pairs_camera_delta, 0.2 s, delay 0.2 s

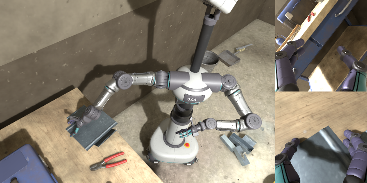R -355 199 1051, -76 54 37, -28 -78 56, 65, tips 0 -38 96, 8 38 97, -8 38 97. L 219 224 1043, -95 29 -9, -10 -1 100, 48, tips 0 30 97, 8 -29 97, -8 -29 97. Camera 945, 1 -65 -76

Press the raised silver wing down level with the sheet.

R: position x=+49 y=-4 z=+6 rotation rx=+0.7 ry=+1.6 rz=+1.4 grip=+1 thumb thumb_x=+0 thumb_y=-2 thumb_z=-1 index index_x=+0 index_y=+0 index_z=+0 middle middle_x=+0 middle_y=-1 middle_z=+0 | L: position x=-84 y=-22 z=+13 rotation rx=-1.1 ry=+0.7 rz=-0.1 grip=+1 thumb thumb_x=+0 thumb_y=+0 thumb_z=+0 index index_x=+0 index_y=-1 index_z=+0 middle middle_x=+0 middle_y=-1 middle_z=+0
